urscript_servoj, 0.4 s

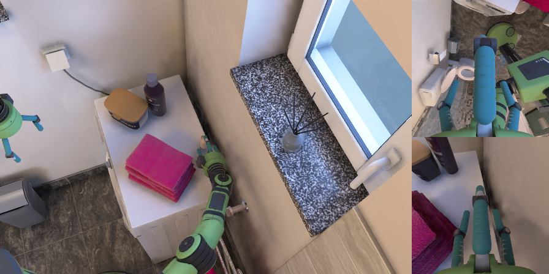R joints 102 24 -146 52 -138 -25 -130, 759 -174 121, 69 55 -47, 72 -54 44, 58. L joints 162 21 -138 61 150 -115 25, 403 213 498, 0 0 -100, 0 -100 0, 102. Torso joints 702. Camera 183 -410 1430, 42 17 -89, 41 -91 1
servoj([1.7740, 0.4230, -2.5530, 0.9162, -2.4116, -0.4316, -2.2742]) # right
rq_move(110) # right
servoj([2.8280, 0.3624, -2.4021, 1.0671, 2.6113, -2.0127, 0.4366]) # left
rq_move(0) # left
set_torso([0.702])

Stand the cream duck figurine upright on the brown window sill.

servoj([1.5968, 0.2612, -2.5782, 0.5811, -2.4130, -0.5276, -2.1634]) # right
rq_move(123) # right
servoj([2.8295, 0.3635, -2.4021, 1.0698, 2.6116, -2.0118, 0.4379]) # left
